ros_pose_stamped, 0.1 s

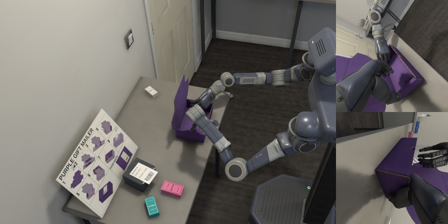R 649 -106 900, 80 -2 -60, -1 100 -6, 4, tips 13 39 123, 21 58 123, 4 58 125, -13 58 121, -28 59 109. L 587 88 976, 29 6 -95, -1 100 5, 61, tips 15 -9 125, 21 -84 125, 4 -85 125, -12 -84 121, -28 -87 109. Base. Camera 172 1191 2377, 30 -60 -74, -93 -35 -9
right_pose: {position: {x: 0.6487, y: -0.1055, z: 0.9000}, orientation: {x: -0.019, y: 0.895, z: -0.023, w: 0.444}}
right_gripper: {position: 0.0038}
right_thumb: {thumb_x: 0.0127, thumb_y: 0.0394, thumb_z: 0.1231}
right_index: {index_x: 0.0206, index_y: 0.0583, index_z: 0.1234}
right_middle: {middle_x: 0.0045, middle_y: 0.0582, middle_z: 0.1249}
right_ring: {ring_x: -0.0128, ring_y: 0.0584, ring_z: 0.1210}
right_little: {little_x: -0.0280, little_y: 0.0588, little_z: 0.1094}
left_pose: {position: {x: 0.5874, y: 0.0875, z: 0.9763}, orientation: {x: -0.001, y: 0.988, z: 0.028, w: 0.149}}
left_gripper: {position: 0.0607}
left_thumb: {thumb_x: 0.0152, thumb_y: -0.0087, thumb_z: 0.1246}
left_index: {index_x: 0.0212, index_y: -0.0844, index_z: 0.1253}
left_middle: {middle_x: 0.0039, middle_y: -0.0846, middle_z: 0.1248}
left_ring: {ring_x: -0.0120, ring_y: -0.0843, ring_z: 0.1213}
left_little: {little_x: -0.0280, little_y: -0.0868, little_z: 0.1092}
base: {forward: 0.0000, left: 0.0000, turn_left: 0.000}

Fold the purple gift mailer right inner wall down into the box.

right_pose: {position: {x: 0.6503, y: -0.1060, z: 0.8985}, orientation: {x: -0.018, y: 0.891, z: -0.021, w: 0.453}}
right_gripper: {position: 0.0000}
right_thumb: {thumb_x: 0.0189, thumb_y: 0.0706, thumb_z: 0.1068}
right_index: {index_x: 0.0204, index_y: 0.0473, index_z: 0.1190}
right_middle: {middle_x: 0.0047, middle_y: 0.0480, middle_z: 0.1206}
right_ring: {ring_x: -0.0125, ring_y: 0.0554, ring_z: 0.1199}
right_little: {little_x: -0.0279, little_y: 0.0588, little_z: 0.1094}
left_pose: {position: {x: 0.6094, y: 0.1001, z: 0.9779}, orientation: {x: 0.003, y: 0.983, z: 0.027, w: 0.179}}
left_gripper: {position: 0.0611}
left_thumb: {thumb_x: 0.0153, thumb_y: -0.0088, thumb_z: 0.1247}
left_index: {index_x: 0.0212, index_y: -0.0842, index_z: 0.1253}
left_middle: {middle_x: 0.0039, middle_y: -0.0847, middle_z: 0.1247}
left_ring: {ring_x: -0.0120, ring_y: -0.0841, ring_z: 0.1215}
left_little: {little_x: -0.0278, little_y: -0.0864, little_z: 0.1091}
